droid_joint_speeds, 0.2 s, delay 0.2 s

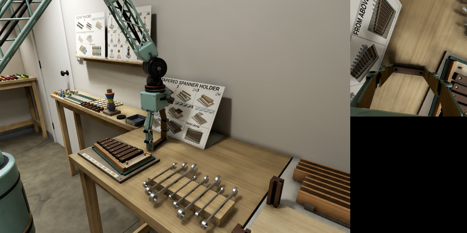R joints 22 34 117 0 28 -126, 647 -253 25, 0 0 -100, -97 -23 0, 110. Torso joints 86. Base. Camera 12 -930 481, 70 62 -34, 66 -75 -1

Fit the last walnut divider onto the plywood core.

[0.12, -0.29, 0.10, -0.01, 0.17, -0.03, 0.43, 0.000, 0.000, 0.000, 0.00]
